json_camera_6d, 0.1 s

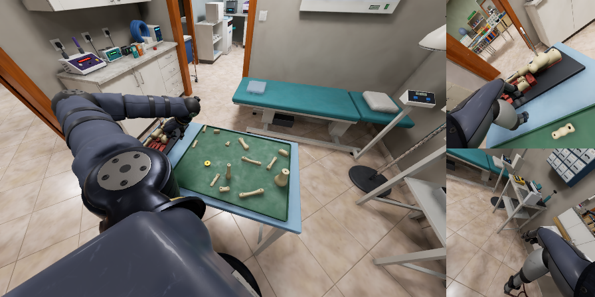R 570 390 59, 0 67 74, 87 -37 33, 96, tips 15 -12 123, 21 106 124, 4 106 125, -13 107 122, -28 104 102. L -224 -57 732, -2 66 75, 97 20 -15, 19, tips 15 -30 124, 23 -64 125, 7 -63 126, -10 -40 66, -21 -39 59. Base. Head 51 48. Camera 591, 0 -67 -74
{"right": {"position": [0.570, 0.390, 0.059], "rotation": [-0.493, -0.644, 0.584, 0.870, -0.366, 0.331], "gripper": 0.096, "thumb": [0.015, -0.012, 0.123], "index": [0.021, 0.106, 0.124], "middle": [0.004, 0.106, 0.125], "ring": [-0.013, 0.107, 0.122], "little": [-0.028, 0.104, 0.102]}, "left": {"position": [-0.224, -0.057, 0.732], "rotation": [0.246, -0.722, 0.647, 0.969, 0.199, -0.147], "gripper": 0.019, "thumb": [0.015, -0.030, 0.124], "index": [0.023, -0.064, 0.125], "middle": [0.007, -0.063, 0.126], "ring": [-0.010, -0.040, 0.066], "little": [-0.021, -0.039, 0.059]}, "base": [0.000, 0.000, 0.000], "head": [0.884, 0.831]}

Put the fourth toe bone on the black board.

{"right": {"position": [0.570, 0.390, 0.059], "rotation": [-0.495, -0.645, 0.583, 0.869, -0.367, 0.332], "gripper": 0.096, "thumb": [0.015, -0.012, 0.123], "index": [0.021, 0.106, 0.124], "middle": [0.004, 0.106, 0.125], "ring": [-0.013, 0.107, 0.122], "little": [-0.028, 0.104, 0.102]}, "left": {"position": [-0.171, -0.053, 0.756], "rotation": [0.246, -0.719, 0.650, 0.969, 0.186, -0.161], "gripper": 0.019, "thumb": [0.015, -0.030, 0.124], "index": [0.023, -0.064, 0.125], "middle": [0.007, -0.064, 0.126], "ring": [-0.009, -0.040, 0.066], "little": [-0.021, -0.039, 0.059]}, "base": [0.000, 0.000, 0.000], "head": [0.882, 0.831]}
